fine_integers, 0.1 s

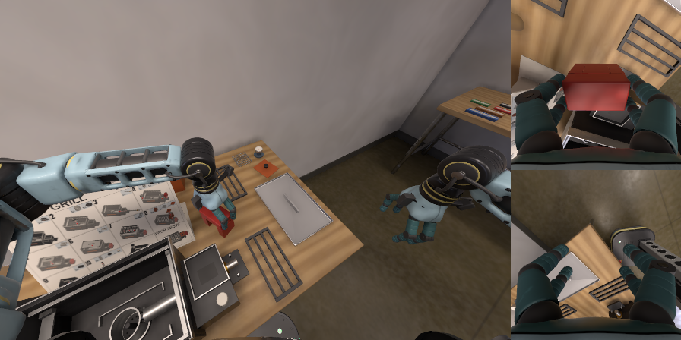R 353 -389 219, 0 0 -100, -99 12 0, 74, tips 19 -45 131, 19 45 131, -19 45 131, -19 -45 131. L 397 117 201, 2 0 -100, -58 -81 -1, 82, tips 19 49 131, 19 -49 131, -19 -49 131, -19 50 131. Base. Head 0 47. Camera 133 -1 669, 68 0 -73, 0 -100 0
35328,-38892,21905,-20787,23523,58,7442,1866,-4530,13118,1857,4532,13101,-1857,4481,13077,-1857,-4479,13116,39659,11656,20143,-29877,9555,-230,8203,1864,4947,13114,1857,-4877,13124,-1857,-4854,13136,-1857,4966,13102,0,0,0,9,8198

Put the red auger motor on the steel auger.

35301,-38911,21896,-20782,23516,44,7426,1866,-4512,13119,1857,4506,13101,-1857,4508,13077,-1857,-4501,13115,32910,7840,22611,-28140,13951,-95,6708,1864,3339,13137,1857,-2084,13001,-1857,-2167,13012,-1857,2129,12978,-8,17,1,5,8198
